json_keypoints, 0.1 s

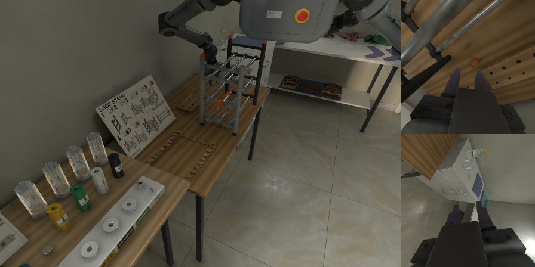R 520 -253 468, 67 55 -50, 37 34 87, 40. L 377 313 145, 11 -12 -99, -49 86 -16, 37. Base. Camera -1055 100 862, 77 16 -62, 21 -98 0
{"right": {"points": [439.7, -318.1, 528.0, 509.3, -262.7, 442.1, 531.4, -242.4, 493.9]}, "left": {"points": [364.5, 327.4, 263.3, 363.4, 337.1, 140.4, 391.1, 288.1, 149.5]}, "base": [0.0, 0.0, 0.000]}

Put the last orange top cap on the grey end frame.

{"right": {"points": [439.7, -318.3, 527.9, 509.3, -262.7, 442.1, 531.4, -242.5, 494.0]}, "left": {"points": [368.3, 320.2, 212.0, 367.0, 344.5, 91.1, 390.9, 292.8, 93.9]}, "base": [0.1, 0.0, 0.000]}
